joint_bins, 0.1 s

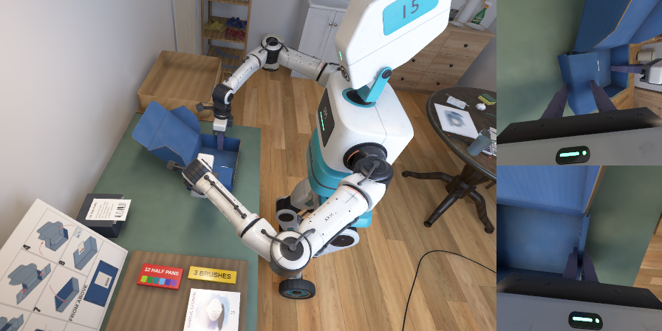R joints 97 25 -107 89 97 -76 63, 492 -107 24, 0 0 -100, -3 -100 0, 9. L joints 77 48 -78 91 110 -71 36, 502 128 81, -1 -58 -82, -3 -82 58, 55. Torso joints 349. Base. Camera 398 709 826, -3 -67 -74, -99 -8 11

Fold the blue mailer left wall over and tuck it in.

128 128 128 128 128 128 128 0 133 121 123 128 119 123 138 110 128 128 128 128
